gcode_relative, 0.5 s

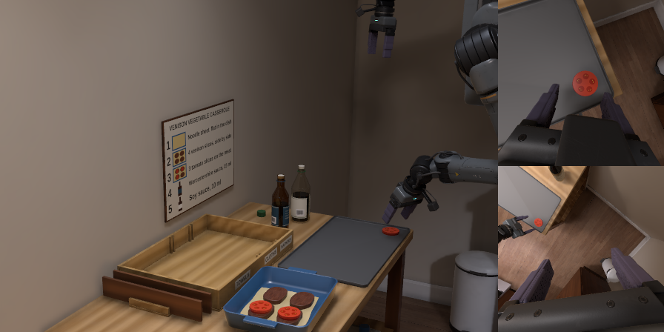R 446 -301 564, 6 2 -100, 71 -70 3, 94. L 285 -35 73, 41 -26 -87, -54 -84 0, 70. Base. Camera -175 1927 790, 43 -86 -27, -89 -45 0

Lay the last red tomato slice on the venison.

T2 G91 G1 X0.1 Y-9.3 Z-5.2
